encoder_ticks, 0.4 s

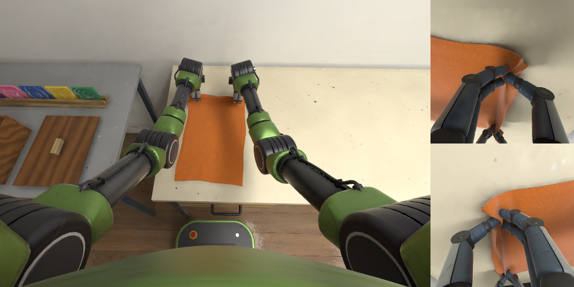R joints -12 36 58 -11 -59 -161, 723 -103 834, -6 1 -100, -100 7 6, 0, tips 0 -12 143, 12 3 146, -12 2 146. L joints -12 39 53 -9 -56 -165, 735 88 834, -6 0 -100, 100 -1 -6, 0, tips 0 13 143, 12 -1 145, -12 -1 145. Torso joints 618. Base. Head 0 63. Camera 100 0 1603, 45 0 -89, 0 -100 0
1914,2456,2709,1923,1382,211,0,0,-12,143,12,3,146,-12,2,146,1906,2488,2653,1950,1415,168,0,0,13,143,12,-1,145,-12,-1,145,618,0,0,2048,2049,2765

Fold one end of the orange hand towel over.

1905,2398,2844,1910,1340,210,0,0,14,128,12,-19,132,-12,-21,132,1900,2429,2796,1942,1363,163,0,0,-12,129,12,20,133,-12,20,132,618,0,0,2048,2049,2765
